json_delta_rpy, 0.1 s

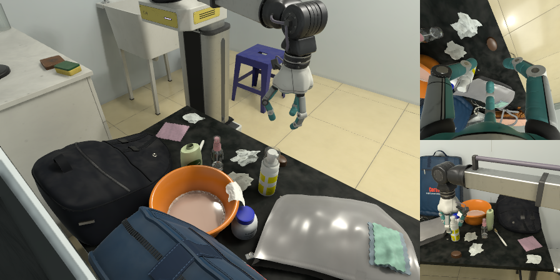R 360 833 929, 1 1 -100, -52 86 0, 54, tips 0 -35 147, 31 18 147, -30 18 147. Camera 920 1086 1343, -55 -53 -64, -67 74 -3

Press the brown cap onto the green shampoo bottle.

{}
